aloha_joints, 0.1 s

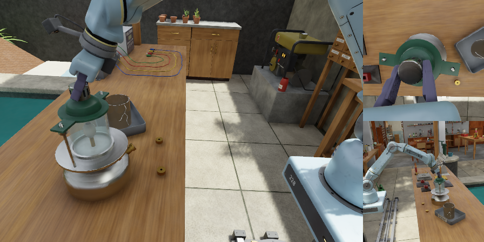R joints -11 39 -33 81 32 50 121, 722 -72 267, 49 6 -87, 13 -99 1, 36. Torso joints 577. Base. Camera 504 343 460, -1 -84 -55, -100 -2 5
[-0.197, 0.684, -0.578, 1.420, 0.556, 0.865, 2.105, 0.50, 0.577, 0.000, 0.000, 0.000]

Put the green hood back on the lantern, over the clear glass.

[-0.195, 0.684, -0.575, 1.426, 0.561, 0.858, 2.101, 0.36, 0.578, 0.000, 0.000, 0.000]
